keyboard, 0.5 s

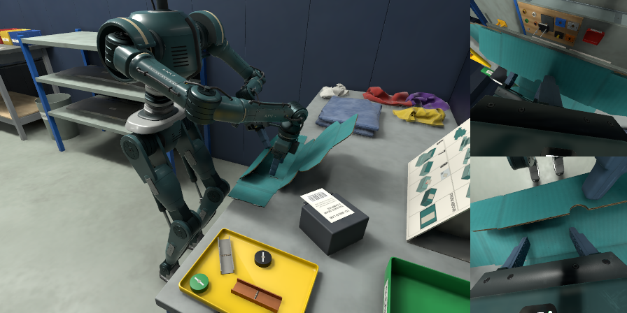R 145 524 831, -19 98 9, 43 0 90, 79. L 119 489 922, 39 71 -58, 59 29 75, 0. Base. Camera 1341, 0 50 86, 100 0 0

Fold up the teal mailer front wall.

L> a38 r10 w25
